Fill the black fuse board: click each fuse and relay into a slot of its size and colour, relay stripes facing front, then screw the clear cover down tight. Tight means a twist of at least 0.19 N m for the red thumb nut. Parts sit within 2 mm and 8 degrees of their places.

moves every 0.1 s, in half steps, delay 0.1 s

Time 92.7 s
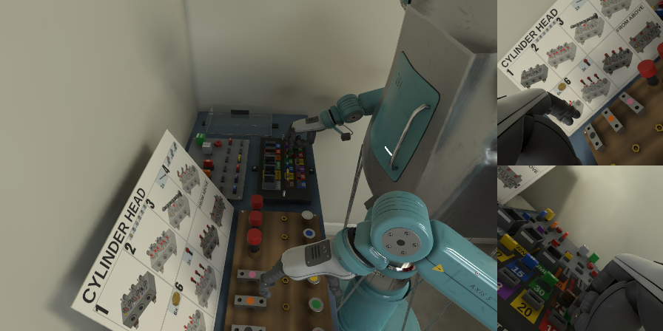C540 R539656456467594502406467507000t521544580i517550625m506544574e646595461 L525627316503600500600497492096t515512623i521394624m504394625e609601282

R502502518i500499500
R502504518
R501504516i500498499
R503504515
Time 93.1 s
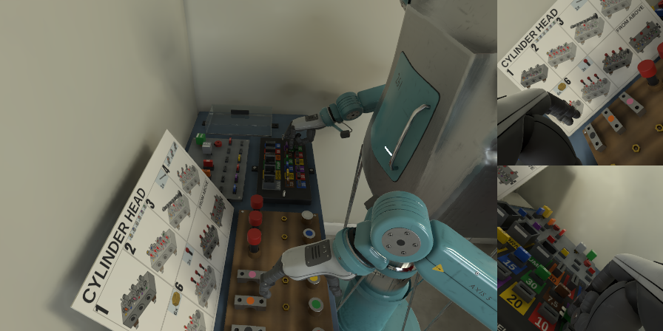C540 R539656459467594502406467507000t521544580i517549625m506544574e645594464 L525627316503600500600497492096t515512623i521394624m504394625e609601282

R503504515i500498499
R503504515
R501504516i500498500
R501504516
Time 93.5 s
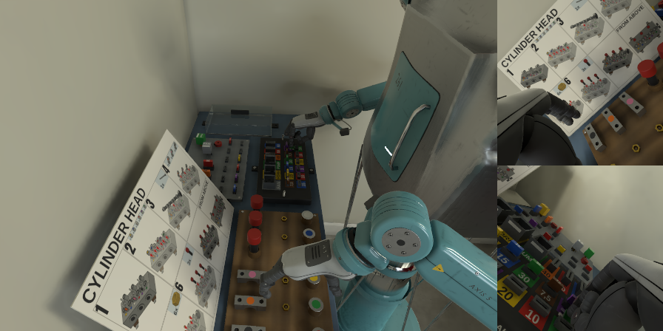C540 R540656463467594502406467507000t521544580i517547624m506544574e645593467 L525627316503600500600497492096t515512623i521394624m504394625e609601282

R503504515i500499500
R503504515i500498499
R501504516i500499500
R502504513i500501500
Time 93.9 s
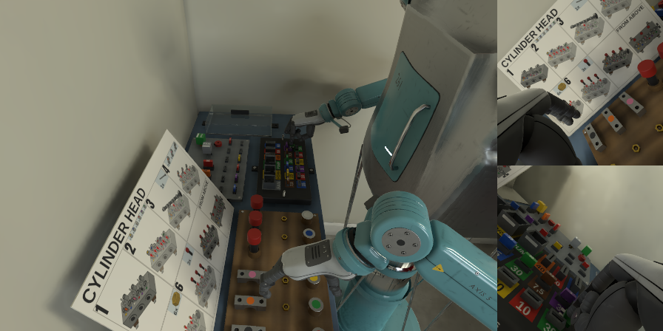C540 R540656466467594502406467507000t521544580i517546624m506544574e645591469 L525627316503600500600497492096t515512623i521394624m504394625e609601282

R502504511
R502504506
R501504504i499502501
Ri499503501
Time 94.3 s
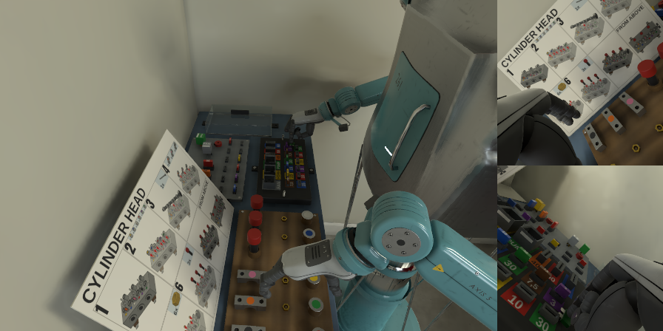C540 R540656468467594502406467507000t521544580i517548624m506544574e645591471 L525627316503600500600497492096t515512623i521394624m504394625e609601282

Ri499502500
Ri500498499
R500498500
R500488500i500501500
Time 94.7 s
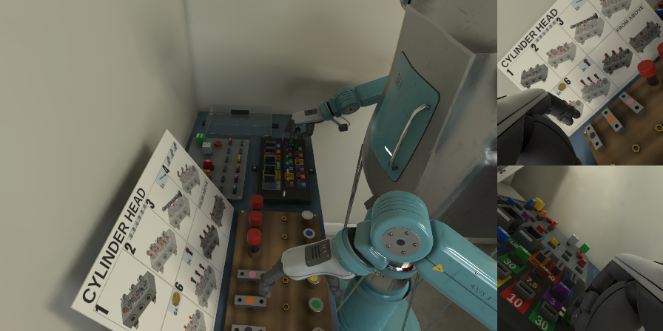C540 R540656468467594502406467507000t521544580i517547624m506544574e645591471 L525627316503600500600497492096t515512623i521394624m504394625e609601282

R500472500i500501500
R500454500
R502446499
R499458498
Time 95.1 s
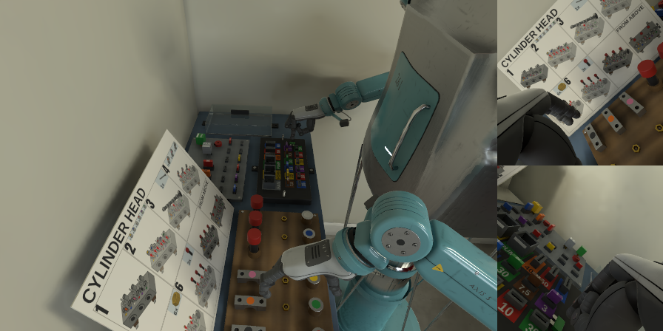C540 R540649468467594502406467507000t521544580i518545624m506544574e647587473 L525627316503600500600497492096t515512623i521394624m504394625e609601282

R499474498
hold
hold
hold
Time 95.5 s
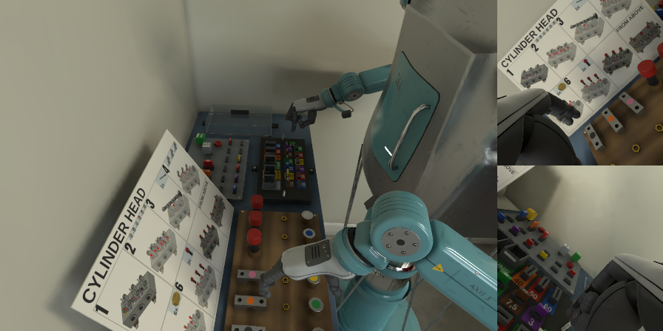C540 R540644468467595502406467507000t521544580i518545624m506544574e647586474 L525627316503600500600497492096t515512623i521394624m504394625e609601282

R501510502500496500500
R501522502500492500500
R503536501500486500500
R503546501500482500500
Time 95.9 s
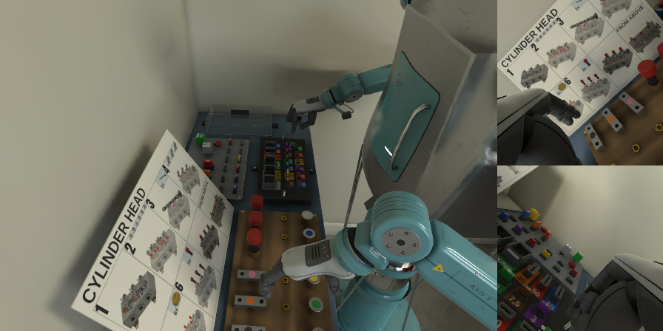C540 R540648468467594501406467504000t521544580i518545624m506544574e646585477 L525627316503600500600497492096t515512623i521394624m504394625e609601282

R503538501500484500500
R503524501500490500500
hold
R500504500
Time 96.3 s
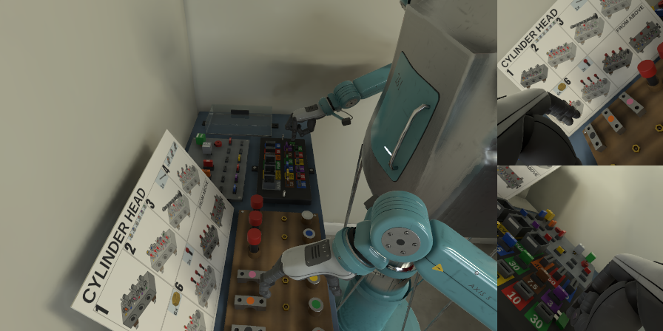C540 R541655468467594498406467494000t521544580i518545624m506544574e643585481 L525627316503600500600497492096t515512623i521394624m504394625e609601282

hold
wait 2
R500500500
R500502500
R500504500
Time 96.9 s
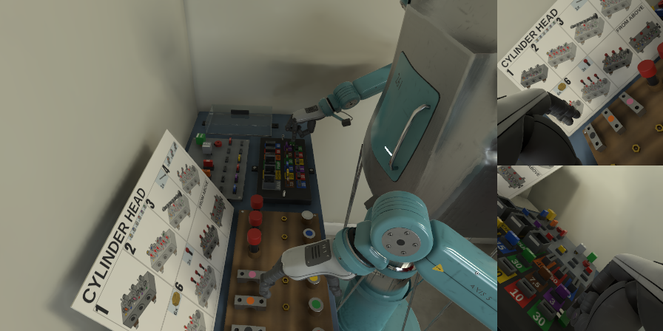C540 R541655468467595498406467494000t521544580i518545624m506544574e643585481 L525627316503600500600497492096t515512623i521394624m504394625e609601282

R500504500
R500504500
R500504500
R500504500
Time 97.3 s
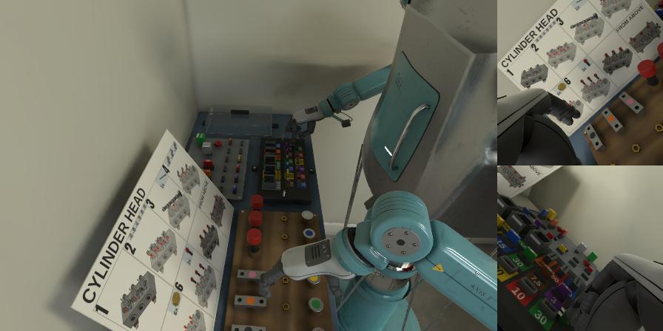C540 R541656468467594498406467494000t521544580i518545624m506544574e643585481 L525627316503600500600497492096t515512623i521394624m504394625e609601282

R500504500
R500504500
R500504500
R500506500
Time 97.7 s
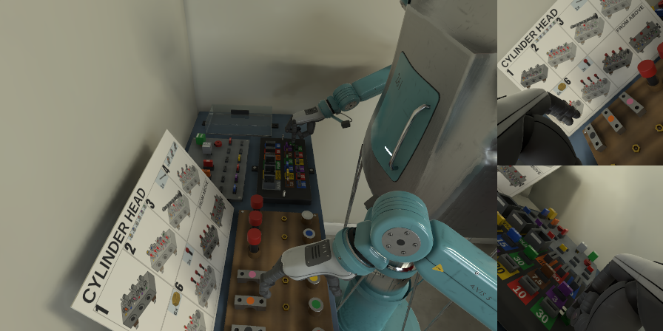C540 R541656468467594498406467494000t521544580i518545624m506544574e642586481 L525627316503600500600497492096t515512623i521394624m504394625e609601282

R500500500
hold
Ri499503501
hold
Ri499503501
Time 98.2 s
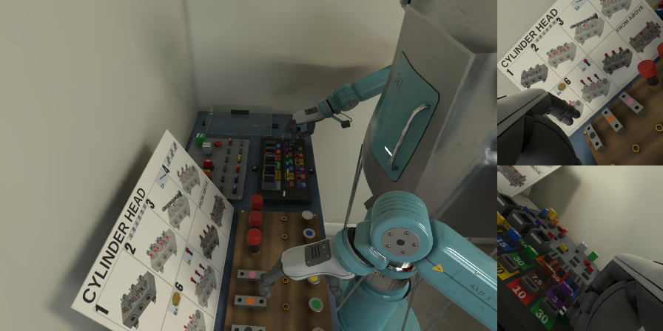C540 R541656468467594498406467494000t521544580i518546624m506544574e642586481 L525627316503600500600497492096t515512623i521394624m504394625e609601282

Ri499504501
hold
Re495492513
Ri499504501e490486524
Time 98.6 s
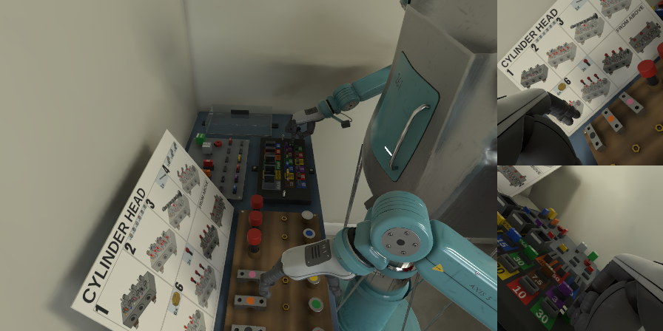C540 R541656468467595498406467495000t521544580i517547624m506544574e642585482 L525627316503600500600497492096t515512623i521394624m504394625e609601282

Ri499505501
Re489488522
R502500499e486484529
Ri499505501e483482529
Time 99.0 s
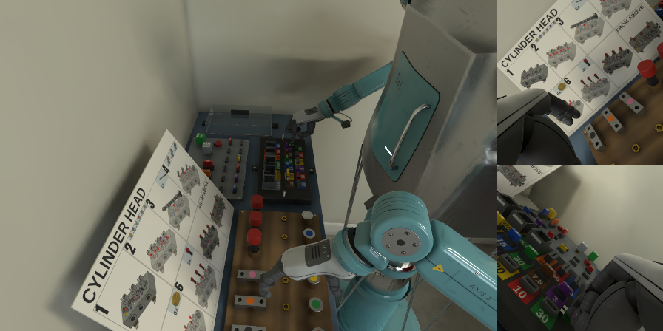C540 R541656468467594498406467494000t521544580i517548624m506544574e639582487 L525627316503600500600497492096t515512623i521394624m504394625e609601282

Re482484527
Re479482529
Ri499505501
R498502501
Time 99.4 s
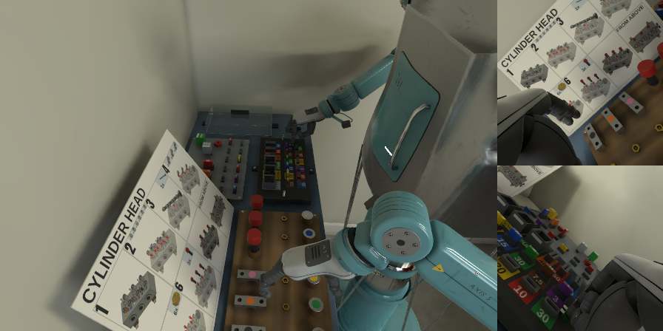C540 R541656468467594498406467494000t521544580i517548625m506544574e636579492 L525627316503600500600497492096t515512623i521394624m504394625e609601282

R500504500499502498500i499503501
R503502501499506498500
R504502499500514500500e508506490
R506502501500524500500i500501500
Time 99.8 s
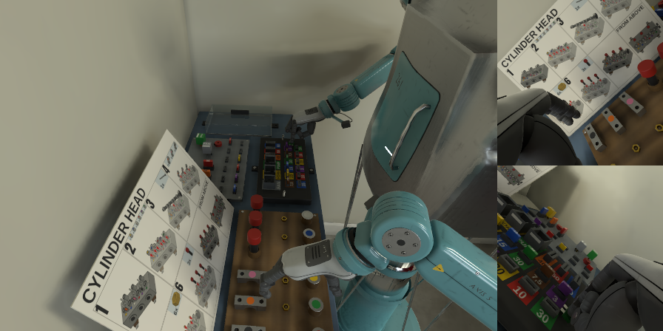C540 R541656468467595499405467499000t521544580i517551626m506544574e636579491 L525627316503600500600497492096t515512623i521394624m504394625e609601282

R506502501500528500500i500499500
R507502500500530500500i500499500
R507502500500530500500i500501500
R507502500500530500500i500499500
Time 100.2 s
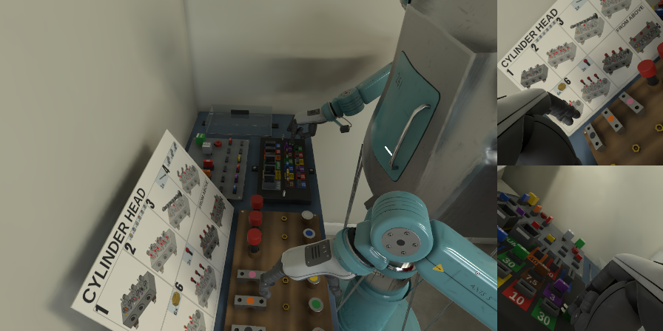C540 R543656468468594505407467517000t521544580i517552626m506544574e639583486 L525627316503600500600497492096t515512623i521394624m504394625e609601282

R506502501502528499500i500497499
R506502501502528499500i500498499
R506502501500530500500
R506504501499530498500i500497499e506526459
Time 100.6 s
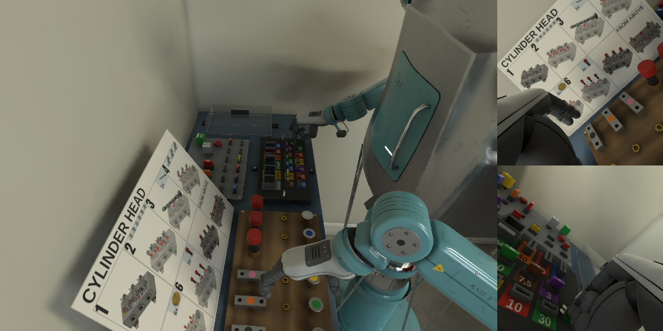C540 R544656469470594513414467538000t521544580i517549625m506544574e643589474 L525627316503600500600497492096t515512623i521394624m504394625e609601282

R506504501499528498500
R506504501500528500500i500501500
R508504502500530500500i500498499
R507504500500530500500i500497499
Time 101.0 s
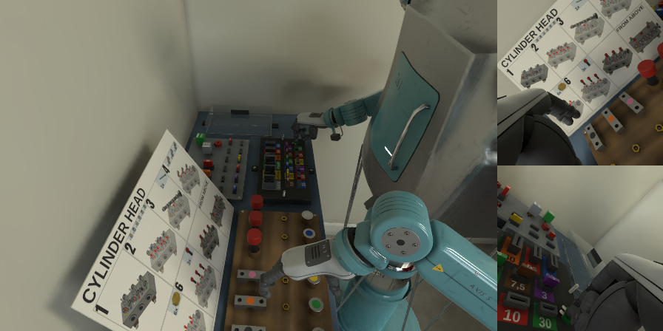C540 R545656469473594518422467554000t521544580i517548624m506544574e644593468 L525627316503600500600497492096t515512623i521394624m504394625e609601282

R506504501502528499500
R504504502501524497500
R503504501499516498500i500499500
hold
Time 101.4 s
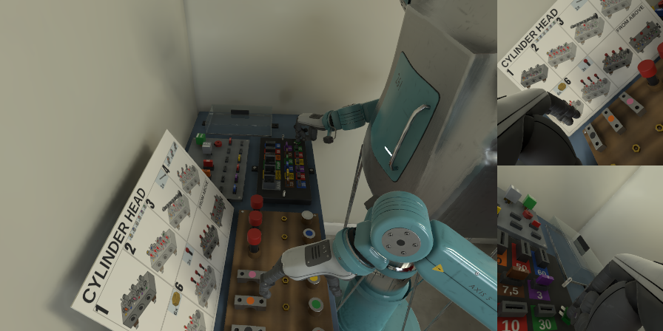C540 R546656469477595523434468568000t521544580i517546624m506544574e643598456 L525627316503600500600497492096t515512623i521394624m504394625e609601282

hold
R501490502i500501500e500498507
R501476502e502494511
R500456500e505492511
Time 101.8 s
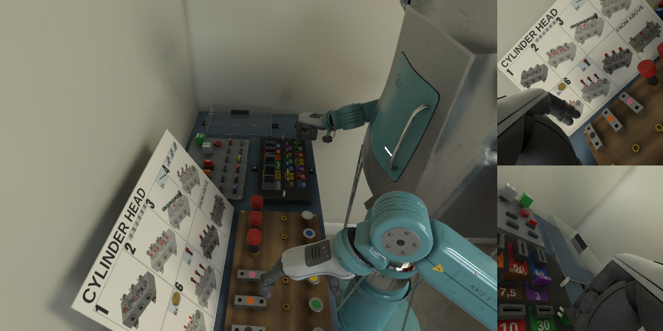C540 R547654470478595523435468569000t521544580i518546624m506544574e643598457 L525627316503600500600497492096t515512623i521394624m504394625e609601282

R500446500e507492510
R500454500e504494509
R498472501e501496504
R498488501e500498500
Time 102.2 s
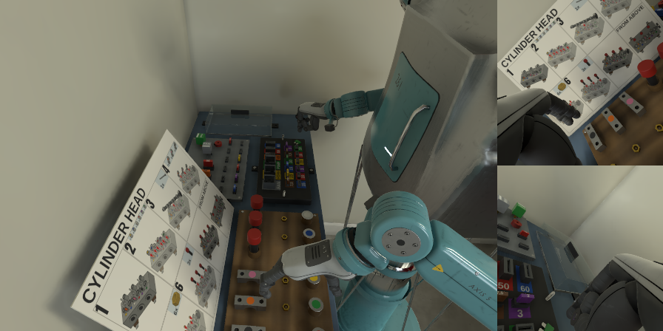C540 R547645469478595523434468568000t521544580i518545624m506544574e645597459 L525627316503600500600497492096t515512623i521394624m504394625e609601281

hold
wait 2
Rt499500508i498510503
Rt498493528i497529505
Rt495469543i496548503
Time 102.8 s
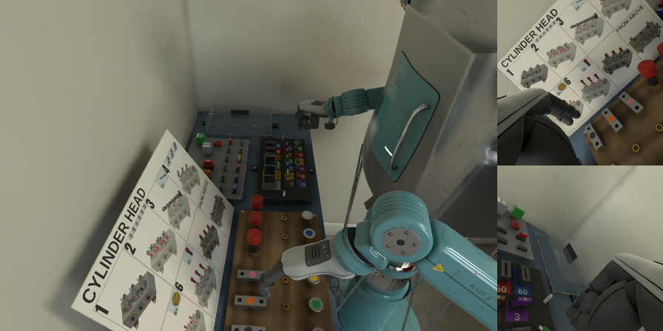C540 R546644470478595523435468568000t521544581i517547624m506544574e645597459 L525627316503600500600497492096t515512623i521394624m504394625e609601282

Rt495447534i499550497
Rt497455518i501537495
Rt498470502
Rt499487498
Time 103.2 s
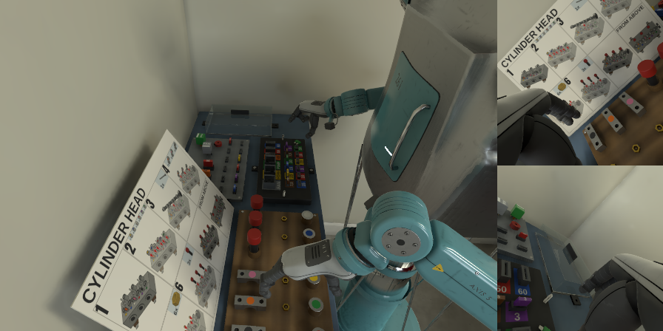C540 R546644470478595523435468568055t516500625i515597626m506544574e645597459 L525627316503600500600497492096t515512623i521394624m504394625e609601282

hold
hold
R500500500497500502500t500506501i499497501
R501500502492500503500t500511501i499492501
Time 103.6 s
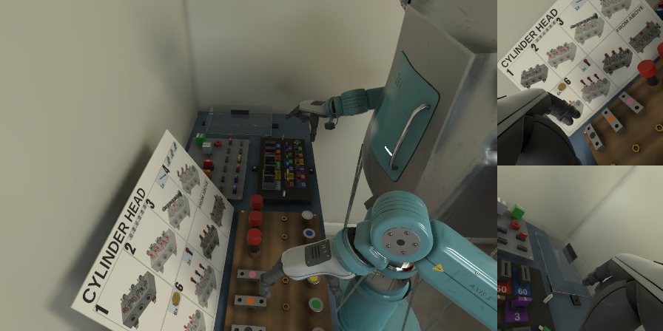C540 R546644470478595523435468568071t515488623i516606624m506544574e645597459 L525627316503600500600497492096t515512623i521394624m504394625e609601282

R501502502486498507500t500512501i499489502
R499504503478496510500t500510499i500488501
R499504503472494512500t500510493i500488493
R499504503470494513500t500512486i500489490e514470539
